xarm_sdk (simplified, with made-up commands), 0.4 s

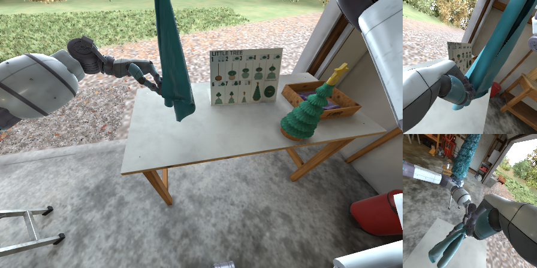R 732 -1 574, -8 2 -100, 4 100 1, 0, tips 18 50 154, 30 59 154, 5 64 154. L 711 60 262, -63 -56 -54, -66 75 0, 0, tips 19 -54 153, 31 -62 155, 6 -61 153. Base. Head -10 50. Camera 219 -13 565, 63 -11 -77, -18 -98 0
right.set_servo_cartesian([731.8, -1.1, 573.8, 179.2, -4.9, 177.7])
right.set_gripper_position(0)
right.move_thumb(17.9, 50.3, 153.6)
right.move_index(30.3, 59.0, 153.8)
right.move_middle(4.9, 64.4, 154.3)
left.set_servo_cartesian([710.7, 60.3, 261.9, 179.7, -57.0, -138.1])
left.set_gripper_position(0)
left.move_thumb(19.3, -54.3, 152.8)
left.move_index(31.1, -62.1, 154.8)
left.move_middle(5.5, -61.5, 153.4)
base.move(0.0, 0.0, 0.0)
head.move(-10.4, 50.5)

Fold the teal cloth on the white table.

right.set_servo_cartesian([708.6, -22.0, 561.1, 179.4, -4.4, 166.0])
right.move_thumb(26.0, 87.8, 135.7)
right.move_index(28.0, 38.0, 142.8)
right.move_middle(6.7, 52.0, 148.1)
left.set_servo_cartesian([690.8, 89.7, 279.9, 175.8, -49.6, -129.1])
left.move_thumb(25.9, -88.1, 136.3)
left.move_index(27.8, -37.8, 143.0)
left.move_middle(6.7, -52.0, 148.4)
base.move(0.2, -0.1, 0.0)
head.move(-10.3, 50.5)
